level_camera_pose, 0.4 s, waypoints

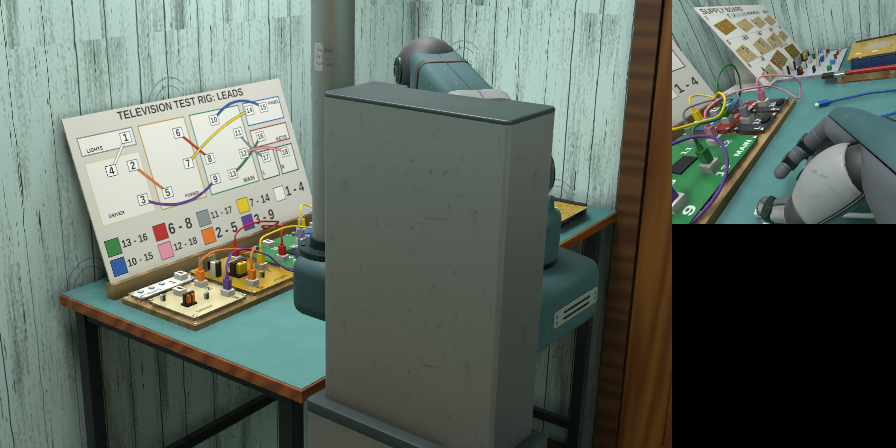R 37 664 1762, -67 56 49, 59 0 81, 12, tips 15 28 124, 15 65 125, 6 44 74. Base. Camera 698, 0 31 95, 100 0 0
R509666690433556549559500581012t500500500i500500500m500500500 B500500500

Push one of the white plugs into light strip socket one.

R508672689433556548558500581012
